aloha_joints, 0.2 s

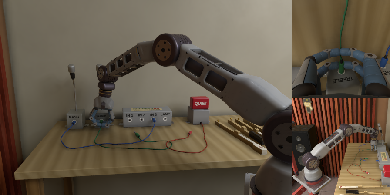R joints 18 58 55 9 61 -56, 1053 -209 29, 15 9 -98, 82 55 17, 0, tips 18 -7 130, 18 5 130, -18 12 129, -18 -12 128. Torso joints 314. Base. Camera 423 625 396, 41 -88 -22, -91 -42 0
[0.317, 1.008, 0.966, 0.150, 1.057, -0.975, 0.00, 0.018, -0.007, 0.130, 0.018, 0.005, 0.130, -0.018, 0.012, 0.129, -0.018, -0.012, 0.128, 0.314, 0.000, 0.000, 0.000]

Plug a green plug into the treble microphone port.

[0.317, 1.002, 0.974, 0.152, 1.055, -0.975, 0.00, 0.018, 0.004, 0.122, 0.018, -0.012, 0.116, -0.018, -0.006, 0.118, -0.018, 0.006, 0.117, 0.314, 0.000, 0.000, 0.000]
